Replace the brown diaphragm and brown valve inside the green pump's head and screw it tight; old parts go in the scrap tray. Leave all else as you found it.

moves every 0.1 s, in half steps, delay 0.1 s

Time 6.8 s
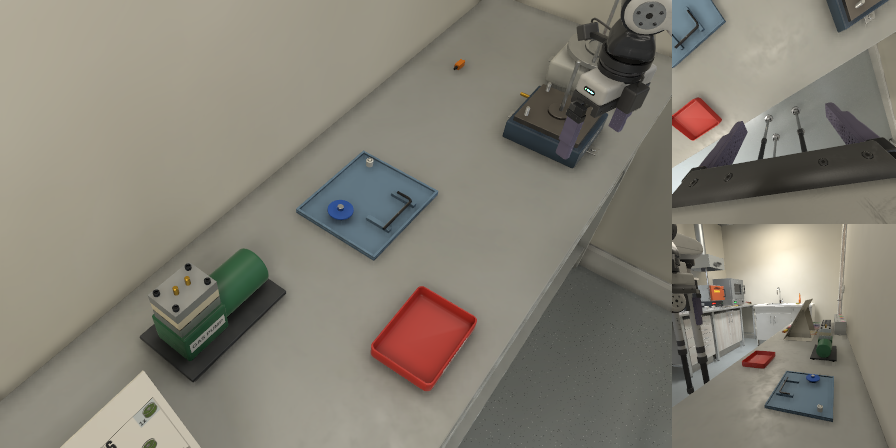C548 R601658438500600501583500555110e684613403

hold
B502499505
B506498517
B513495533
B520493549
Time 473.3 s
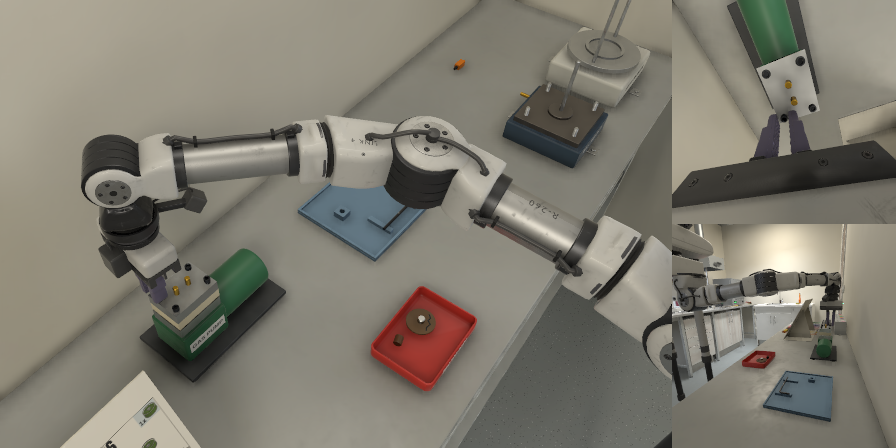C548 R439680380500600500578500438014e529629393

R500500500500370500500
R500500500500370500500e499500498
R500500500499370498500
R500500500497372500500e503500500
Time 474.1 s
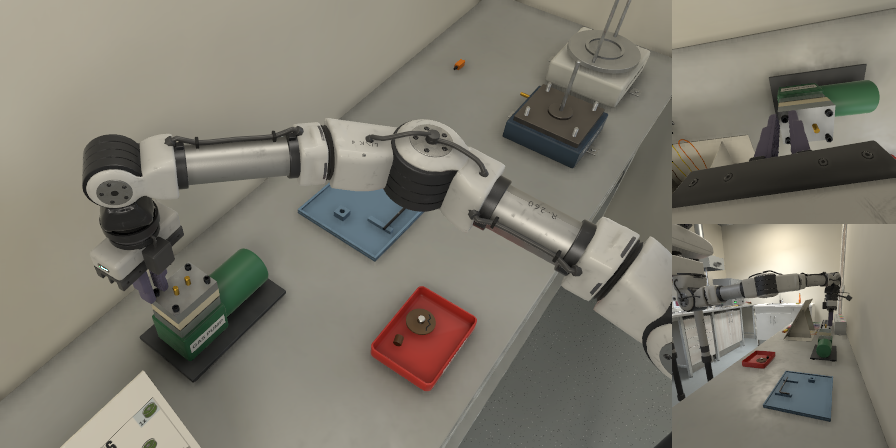C548 R439680380500600500544501590014e529630393

R499500498500370500500e497498497
R500500500499372498500
R500498500497372500500
R500500500497370500500e503500500
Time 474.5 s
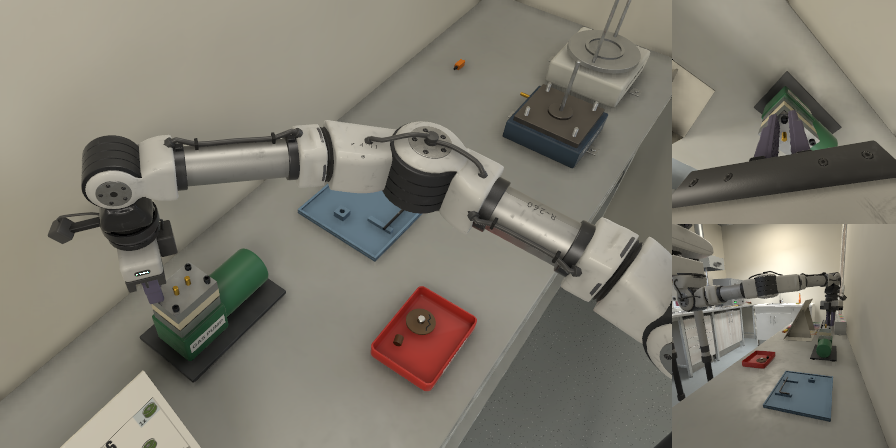C548 R439680379500600500457500590014e528631393

R500500500498370501500
R500500500498370501500
R500502500498372501500e501500502
R498500501498372501500
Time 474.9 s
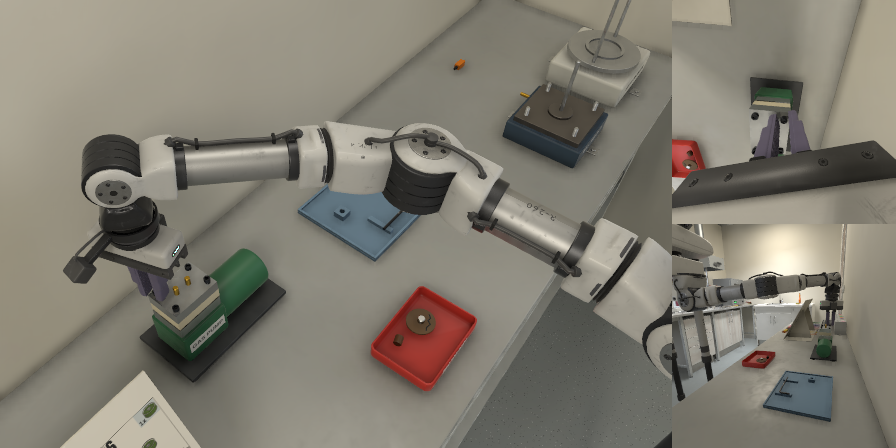C548 R439680379500600499403500523014e528632393

R500498500500370500500
R500500500500370500500e499502498
R500500500498370501500
R501500502498372501500
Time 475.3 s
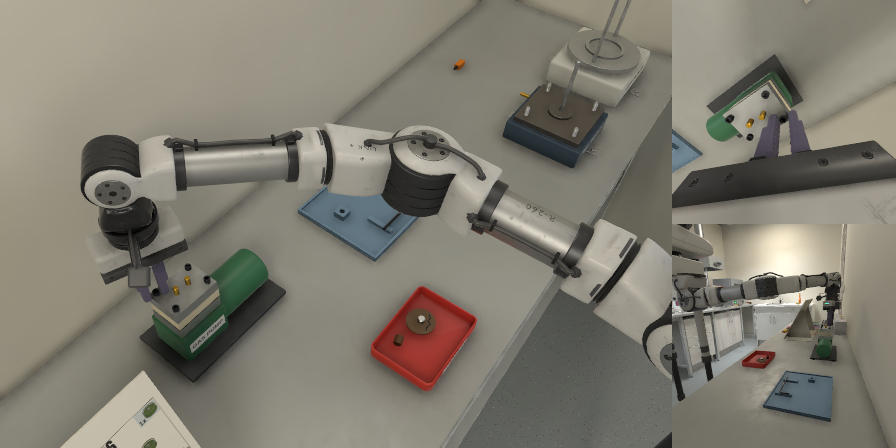C548 R439680379500600500421500438014e528632393

R500500500498372501500e498502501
R500502500500398500500
R500500500500444500500
hold
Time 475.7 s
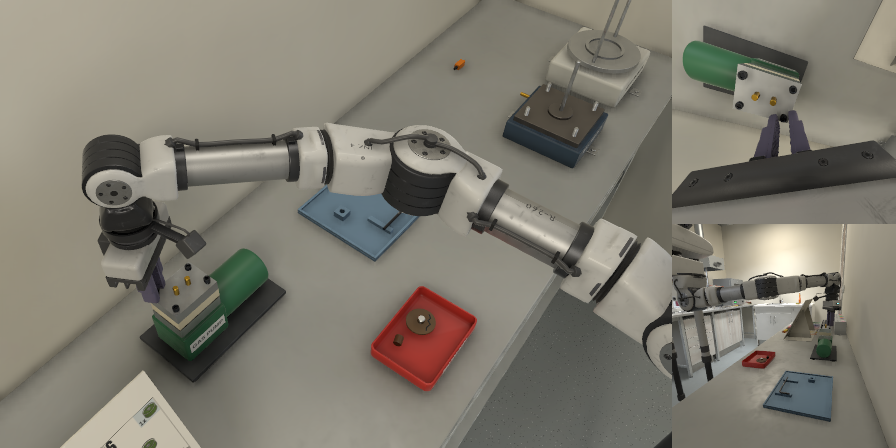C548 R439680380500600500493500400014e528632393

hold
hold
R500500500500500500486
hold
hold
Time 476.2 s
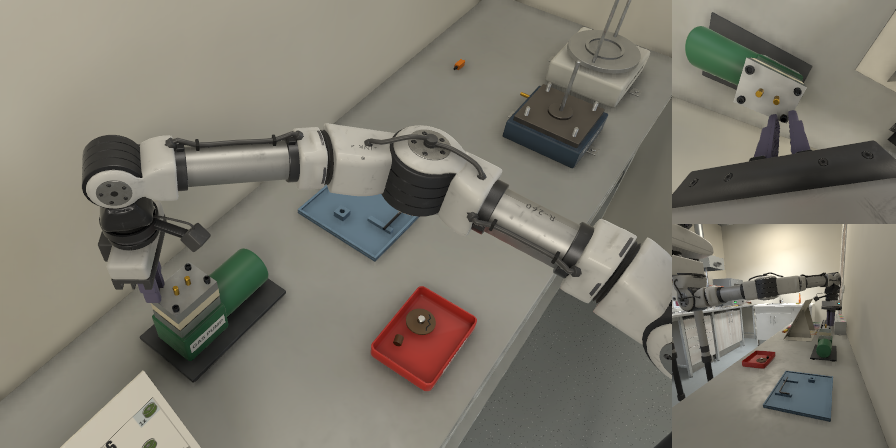C548 R439680380500600500501500400014e528632393

hold
R500500500500510500500
R500500500500550500500
R500500500500596500500e500496500
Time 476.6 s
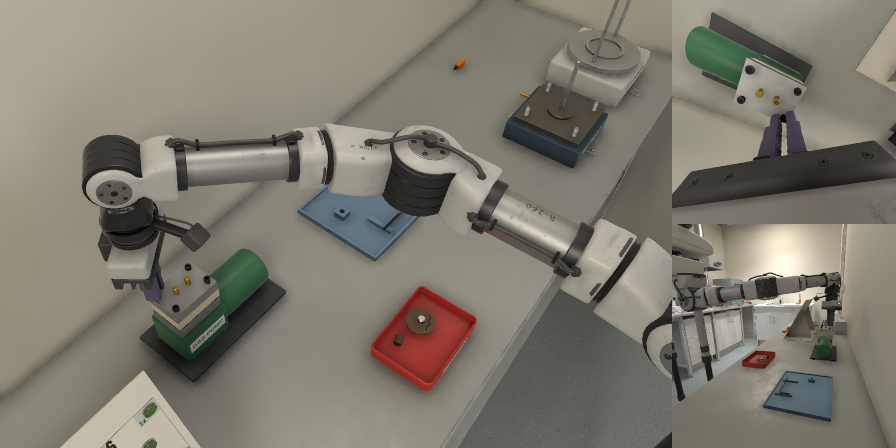C548 R439680380500600500499500400009e528632393

R500500500500622500500
R499500498502628499500
R499500498502628499500e500494497
R499500498502630499500
